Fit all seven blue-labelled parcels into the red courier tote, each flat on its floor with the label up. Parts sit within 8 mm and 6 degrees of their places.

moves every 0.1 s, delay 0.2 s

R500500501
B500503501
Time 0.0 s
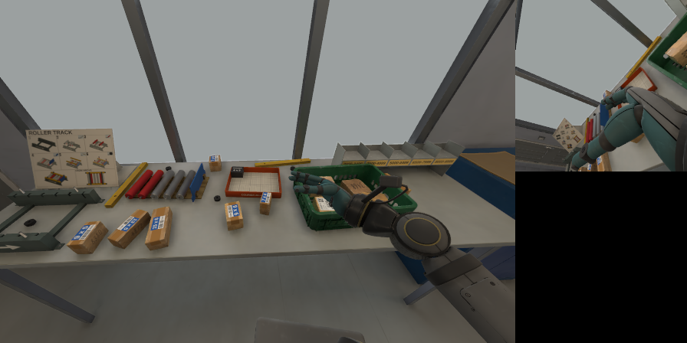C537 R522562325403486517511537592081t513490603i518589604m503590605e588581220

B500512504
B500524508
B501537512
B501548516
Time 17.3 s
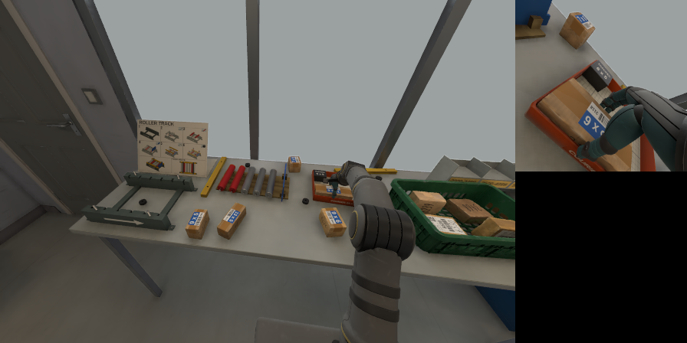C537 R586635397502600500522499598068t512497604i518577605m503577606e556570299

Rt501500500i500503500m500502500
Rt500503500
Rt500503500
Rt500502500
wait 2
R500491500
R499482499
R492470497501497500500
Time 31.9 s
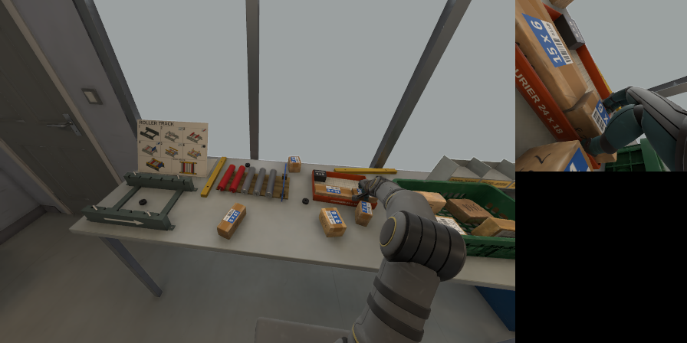C537 R616634388530594515514480597053t513507605i518573606m503573605e566566291

Rt500499500
hold
Rt500501500
Rt500501500
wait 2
R500491500
R500481500
R498466500
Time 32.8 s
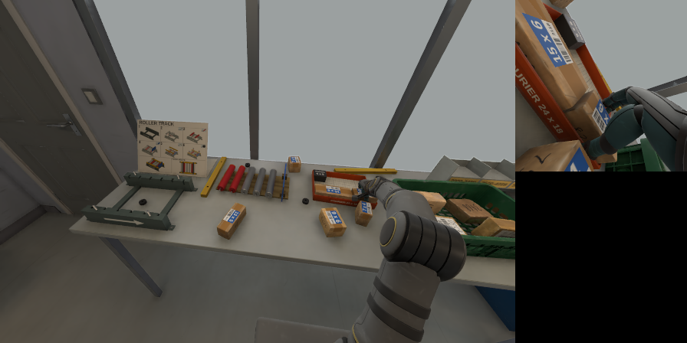C537 R616634388530594515514480597061t512502605i518576606m503576605e566566291

R493457498500498501500t500497500i500504500m500504500
R476460495500493503500
R457469491501488505500i500503499
R441481488501483507500
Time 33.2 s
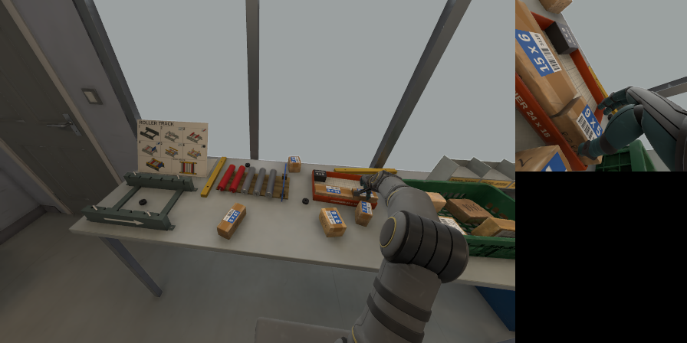C537 R616626388530594515514480597062t512502605i518577606m503577605e564564289

R433489487502481508500
R430492491502479508500
R428492497503478507500
R428492505503477506500e493494491
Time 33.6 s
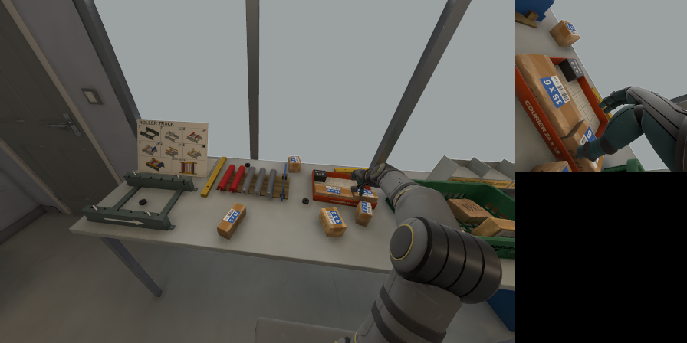C537 R597617385520596521498479598068t512499605i518579605m503579605e561557279

R429491511504477504500e495498498
R429492513503478503500
R429492513503479502500
R428493511503480500500
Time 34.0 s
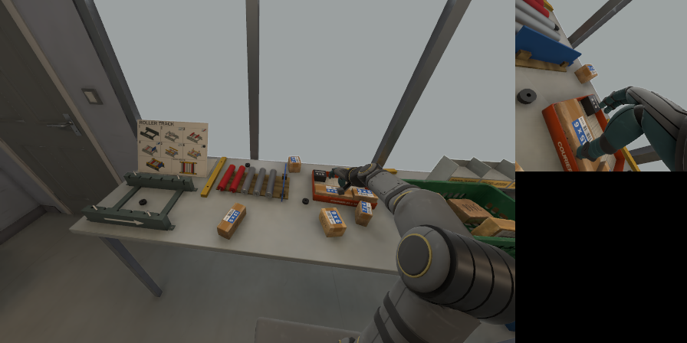C536 R574615387509596528476475594068t512499605i518579605m503580605e559556277

R428493509503481499500
R427494506502482497500
R427494503502483496500
R427496500501484495500
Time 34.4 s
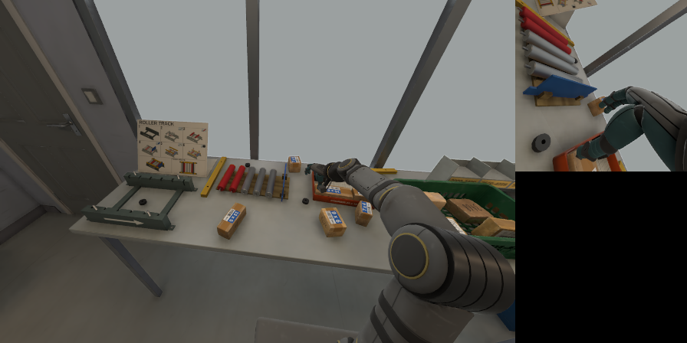C537 R551612390502595532456472585068t512499605i518579605m503580605e557556279

R427499497501484495500
R428504493501485494500
R429509489500485493500
R430512484500486492500
